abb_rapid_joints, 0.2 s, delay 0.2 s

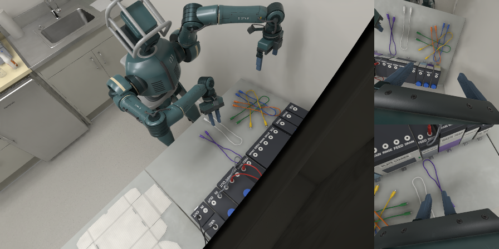R joints 98 4 -97 102 -105 99 109, 421 23 169, 40 -22 -89, -22 -97 14, 25. L joints 146 -17 136 80 35 85 143, 478 323 373, 0 0 -100, 0 100 0, 110. Torso joints 337. Base. Camera 842 -365 1039, -50 27 -82, 69 70 -19
T_ROB_R: MoveAbsJ [97.8,3.6,-96.8,102.1,-105.3,98.6,108.6], vmax, fine, tool0;
T_ROB_R: g_MoveTo 25.3;
T_ROB_L: MoveAbsJ [145.5,-17.2,135.9,79.7,34.9,84.6,142.8], vmax, fine, tool0;
T_ROB_L: g_MoveTo 110.0;
Set_torso [337.3];
Set_base [0.0,0.0,0.0];

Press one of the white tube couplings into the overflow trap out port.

T_ROB_R: MoveAbsJ [86.7,4.2,-88.9,96.5,-85.0,94.8,99.1], vmax, fine, tool0;
T_ROB_L: MoveAbsJ [145.6,-17.2,135.9,79.6,34.9,84.7,142.9], vmax, fine, tool0;
Set_torso [336.5];
